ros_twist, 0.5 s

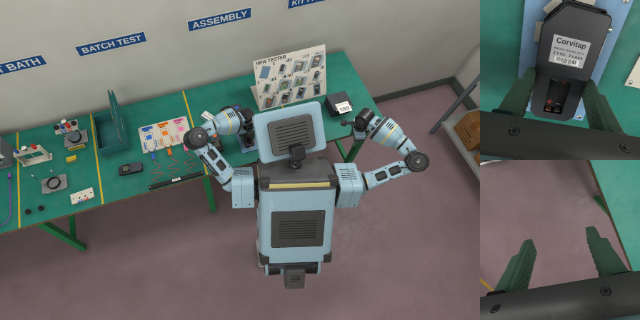R 393 -353 90, -1 0 -100, 100 -2 -1, 59. L 457 207 40, 1 1 -100, 26 -96 -1, 54. Base. Camera -552 256 1733, 46 0 -89, -3 -100 -1

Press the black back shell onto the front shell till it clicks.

right_twist: {linear: {x: 0.000, y: 0.000, z: 0.000}, angular: {x: 0.00, y: 0.00, z: 0.00}}
right_gripper: {position: 0.059}
left_twist: {linear: {x: -0.002, y: 0.001, z: -0.043}, angular: {x: 0.00, y: 0.00, z: 0.00}}
left_gripper: {position: 0.044}
cmd_vel: {linear: {x: 0.000, y: 0.000}, angular: {z: 0.000}}
